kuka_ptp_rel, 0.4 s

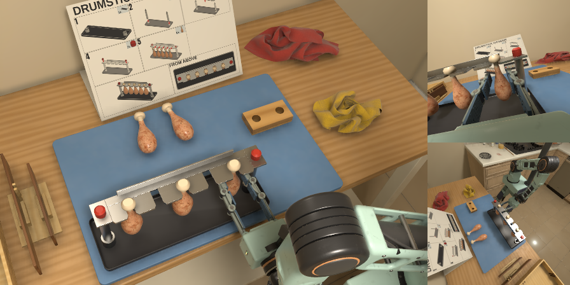R joints -76 55 -2 137 -105 95 11, 383 267 120, 100 1 6, 1 -100 1, 41. Torso joints 338. Base. Camera -55 579 1037, 49 -28 -82, -42 -91 6

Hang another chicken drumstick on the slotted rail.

PTP_REL {A1 -3.00, A2 -1.17, A3 4.11, A4 -0.16, A5 7.22, A6 1.56, A7 -1.30}
